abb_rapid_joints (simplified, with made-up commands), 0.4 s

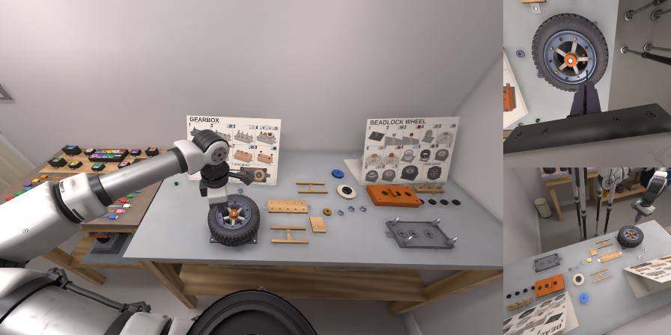R joints -83 104 81 131 74 88 31, 578 93 172, 0 1 -100, -98 -17 0, 2. Torso joints 689. Base. Head 0 42. Camera 254 0 627, 74 0 -67, 0 -100 0
MoveAbsJ [-83.0,103.9,80.9,131.4,73.9,87.8,30.9], v10, fine, tool0;
g_MoveTo 2.1;
Set_torso [688.6];
Set_base [0.0,0.0,0.0];
Set_head [0.1,41.9];

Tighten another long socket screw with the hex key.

MoveAbsJ [-83.7,108.2,82.7,131.3,71.8,83.7,-22.3], v50, fine, tool0;
g_MoveTo 0.0;
Set_base [0.0,-0.1,0.0];
